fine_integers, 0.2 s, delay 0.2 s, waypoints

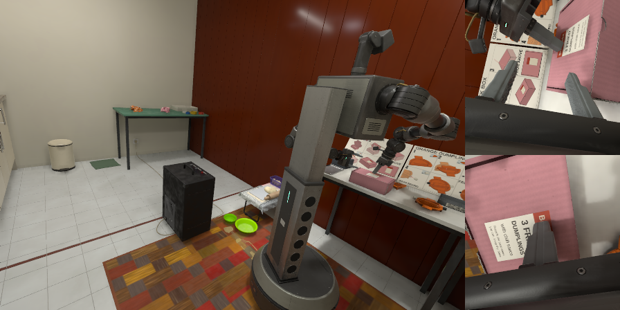R 483 68 92, -10 24 -97, 91 42 1, 0. L 363 110 146, 96 -21 -20, -23 -10 -97, 66. Base. Camera -814 -879 514, 29 90 -31, 96 -26 12
48267,6774,9240,-15758,-24563,-2202,0,36289,10965,14595,-13587,14688,-13414,6576,0,0,0

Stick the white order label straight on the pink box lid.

45924,5681,9440,-15755,-24549,-2158,45,34795,17780,17095,-13582,14666,-13374,10996,7,1,-1
